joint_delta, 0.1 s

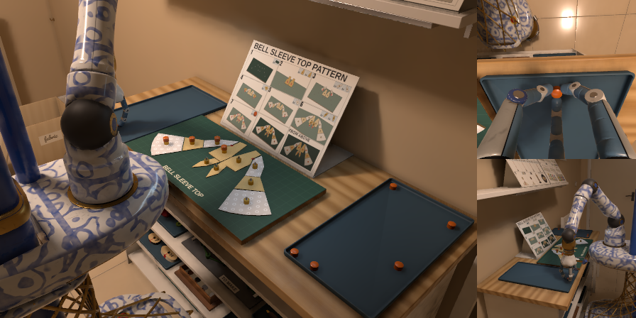R joints -48 40 18 104 -20 38 20, 281 407 19, 1 0 -100, 53 85 0, 15, tips 0 -15 147, 14 8 147, -14 8 147. Torso joints 508. Base. Camera -207 -798 693, 54 63 -55, 76 -65 0

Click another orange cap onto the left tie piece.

R499504498500499497501485t500503499i496498498m504497498 B500500500
